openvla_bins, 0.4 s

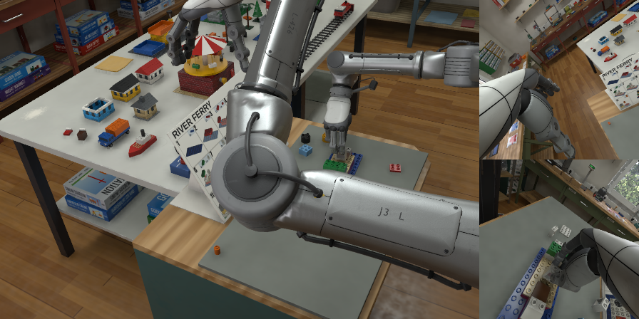R 302 -37 1443, 12 83 55, -42 54 -73, 10, tips 17 39 134, 26 66 135, 6 65 135, -11 47 60. L -42 -173 828, 6 80 60, 90 21 -37, 104, tips 9 10 133, 25 -112 135, 6 -113 135, -11 -113 131. Base. Camera 957, -6 -80 -60

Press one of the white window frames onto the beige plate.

129 129 133 129 127 129 0 127 128 128 128 128 128 128 128 128 128 128 128 128 128 128 128 128 128 255 128 128 128 128 128 128 128 128 128 128 128 128 128 128 128
